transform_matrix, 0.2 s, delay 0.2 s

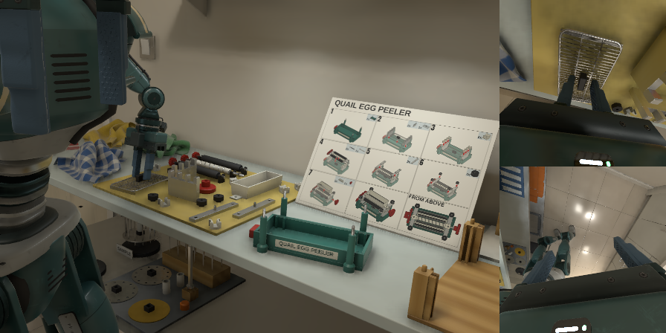R 303 -373 1243, 0 0 -100, 0 -100 0, 110. L 3 515 889, -8 -20 -98, 93 -38 0, 30. Base. Camera 481 -707 1304, -14 95 -28, 99 16 4
right matrix: 1.000 0.000 -0.001 0.303 0.000 -1.000 -0.002 -0.373 -0.001 0.002 -1.000 1.243; gripper: 0.110
left matrix: 0.370 0.925 -0.082 0.003 0.905 -0.379 -0.195 0.515 -0.212 -0.002 -0.977 0.889; gripper: 0.030
base: 0.000 0.000 0.000

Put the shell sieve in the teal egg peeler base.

left matrix: 0.370 0.925 -0.081 0.003 0.905 -0.379 -0.194 0.515 -0.211 -0.002 -0.978 0.890; gripper: 0.000
